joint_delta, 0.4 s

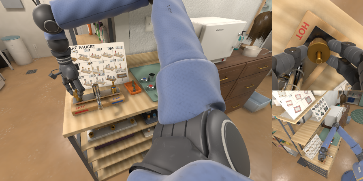R joints -45 131 51 119 -74 23 157, 657 -325 109, 0 1 -100, 100 -6 0, 32, tips 0 -28 177, 15 27 178, -15 26 178. Torso joints 550. Base. Head -56 37. Camera 103 -78 520, 44 -66 -61, -83 -56 0

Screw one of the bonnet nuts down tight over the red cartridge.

R513507476499517504229511t500493500i500507500m500507500 B500500500
